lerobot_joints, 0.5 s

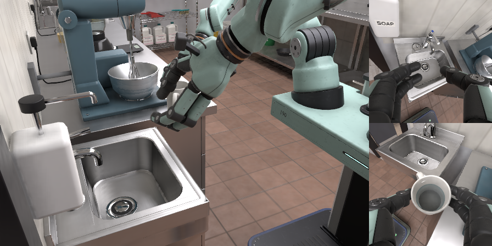R joints 101 33 89 136 116 -18 -82, 521 -326 227, 62 34 -71, 48 -87 0, 71, tips 0 -47 176, 15 46 178, -15 47 178. L joints -16 23 -7 98 18 34 55, 701 61 377, 49 -53 -69, -31 -85 44, 42, tips 0 33 176, 15 -31 178, -15 -31 178. Torso joints 527. Camera 884 611 653, -33 -81 -48, -92 39 -3
{"right_j1.pos": 100.7, "right_j2.pos": 32.8, "right_j3.pos": 88.6, "right_j4.pos": 135.9, "right_j5.pos": 116.1, "right_j6.pos": -17.9, "right_j7.pos": -81.8, "right_grip.pos": 46, "right_thumb_x.pos": 0.0, "right_thumb_y.pos": -46.7, "right_thumb_z.pos": 176.4, "right_index_x.pos": 15.2, "right_index_y.pos": 45.8, "right_index_z.pos": 178.3, "right_middle_x.pos": -15.2, "right_middle_y.pos": 46.8, "right_middle_z.pos": 178.0, "left_j1.pos": -15.9, "left_j2.pos": 22.9, "left_j3.pos": -7.2, "left_j4.pos": 98.2, "left_j5.pos": 18.1, "left_j6.pos": 34.1, "left_j7.pos": 55.3, "left_grip.pos": 27, "left_thumb_x.pos": 0.0, "left_thumb_y.pos": 33.2, "left_thumb_z.pos": 176.3, "left_index_x.pos": 15.2, "left_index_y.pos": -31.2, "left_index_z.pos": 177.8, "left_middle_x.pos": -15.2, "left_middle_y.pos": -31.0, "left_middle_z.pos": 178.1, "t1.pos": 527.1}

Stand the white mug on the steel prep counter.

{"right_j1.pos": 121.1, "right_j2.pos": 49.7, "right_j3.pos": 103.8, "right_j4.pos": 136.9, "right_j5.pos": 129.5, "right_j6.pos": -36.3, "right_j7.pos": -97.7, "right_grip.pos": 37, "right_thumb_x.pos": 0.0, "right_thumb_y.pos": -19.0, "right_thumb_z.pos": 169.7, "right_index_x.pos": 15.2, "right_index_y.pos": 23.5, "right_index_z.pos": 174.3, "right_middle_x.pos": -15.2, "right_middle_y.pos": 23.9, "right_middle_z.pos": 174.1, "left_j1.pos": -15.8, "left_j2.pos": 22.7, "left_j3.pos": -7.2, "left_j4.pos": 98.5, "left_j5.pos": 18.2, "left_j6.pos": 33.9, "left_j7.pos": 55.3, "left_grip.pos": 28, "left_thumb_x.pos": 0.0, "left_thumb_y.pos": 33.3, "left_thumb_z.pos": 176.3, "left_index_x.pos": 15.2, "left_index_y.pos": -30.8, "left_index_z.pos": 178.1, "left_middle_x.pos": -15.2, "left_middle_y.pos": -31.4, "left_middle_z.pos": 178.2, "t1.pos": 526.8}
